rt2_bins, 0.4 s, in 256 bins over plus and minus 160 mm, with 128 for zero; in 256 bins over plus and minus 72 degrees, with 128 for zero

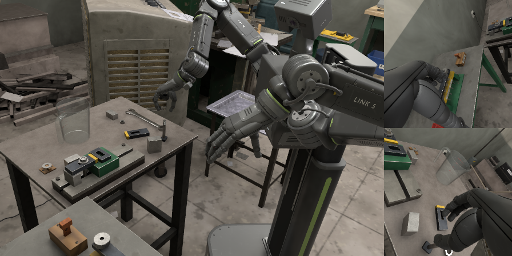R 451 -128 951, 0 1 -100, 96 -29 0, 31, tips 13 17 104, 20 61 105, 5 62 106, -8 34 56, -18 33 50. L 333 424 1153, 0 0 -100, -100 0 0, 81, tips 13 10 103, 18 -89 104, 3 -90 105, -11 -90 102, -24 -88 86. Base. Camera 499 970 1548, -12 -84 -52, -99 9 8

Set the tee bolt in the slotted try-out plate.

0 126 100 99 128 128 123 154 128 129 128 128 128 128 128 128 127 128 128 128 128 128 128 128 128 128 128 128 128 0 128 128 128 128 128 128 128 128 128 128 128 128 128 128 128 128 128 128
